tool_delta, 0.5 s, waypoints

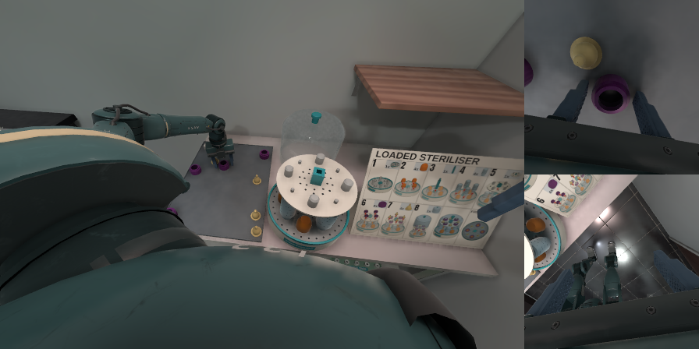R 394 239 97, 0 100 0, 80 0 -59, 110. L -175 570 565, 0 100 0, 97 0 23, 62. Base. Head 36 49. Camera 596, 0 75 66, 100 0 0

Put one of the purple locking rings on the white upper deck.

R500500500 L500500500499499501481 B500500500
